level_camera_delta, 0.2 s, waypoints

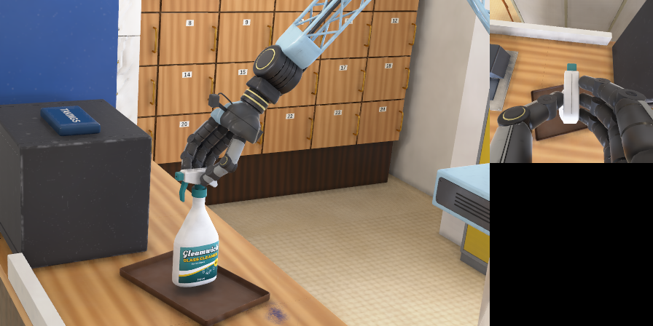R -45 606 1666, -53 80 -29, -51 -2 86, 18, tips 0 -22 175, 30 19 178, 0 19 178, -30 20 178. Camera 888, 3 33 94, 100 -8 0

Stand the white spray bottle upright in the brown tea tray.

R501503501500500500485t500520492i500490497m500489496r500490496
